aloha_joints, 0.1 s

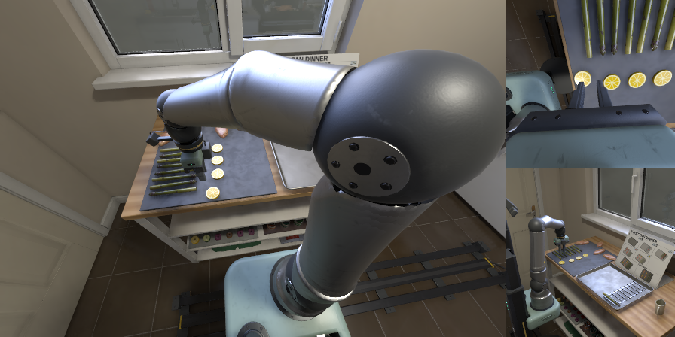R joints -15 3 25 112 -2 65 -49, 352 249 98, 0 -1 -100, 100 0 0, 23. Torso joints 352. Base. Head -8 51. Camera 8 139 518, 63 -9 -77, -15 -99 0
[-0.260, 0.059, 0.432, 1.954, -0.034, 1.139, -0.862, 0.21, 0.352, 0.000, 0.000, 0.000, -0.147, 0.885]

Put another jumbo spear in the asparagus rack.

[-0.338, 0.157, 0.477, 1.856, -0.081, 1.148, -0.725, 0.21, 0.352, 0.000, 0.000, 0.000, -0.146, 0.885]
